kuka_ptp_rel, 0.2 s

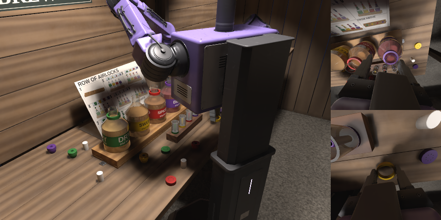R joints 102 40 33 136 -100 -61 87, 254 -183 32, -8 -4 -100, 48 -88 0, 54. L joints 129 7 51 97 -31 -69 88, 455 -2 244, 0 0 -100, 7 -100 0, 74. Torso joints 746. Base. Camera -607 601 671, 77 -43 -46, -49 -87 -1

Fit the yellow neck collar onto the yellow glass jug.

R: PTP_REL {A1 6.55, A2 0.86, A3 2.94, A4 1.69, A5 10.24, A6 -2.33, A7 -1.85}
R: GRIP(44.0)
L: PTP_REL {A1 1.34, A2 6.25, A3 -1.86, A4 1.23, A5 -0.35, A6 -2.45, A7 -4.21}
